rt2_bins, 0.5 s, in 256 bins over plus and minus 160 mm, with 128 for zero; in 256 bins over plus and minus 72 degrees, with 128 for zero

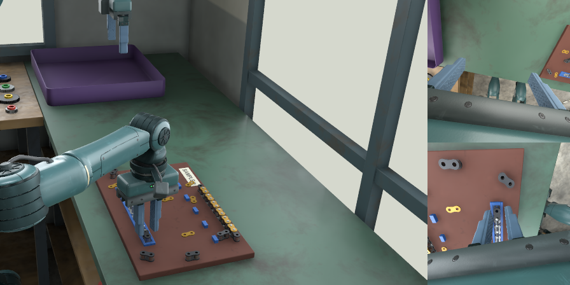R 425 -344 56, 0 0 -100, -98 -20 0, 22. L 508 202 266, 0 0 -100, 0 -100 0, 110. Base. Camera 127 -1281 727, 38 82 -44, 92 -39 7

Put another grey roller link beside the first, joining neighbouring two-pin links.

0 118 93 126 128 128 194 204 128 128 128 128 128 128 0 128 128 128
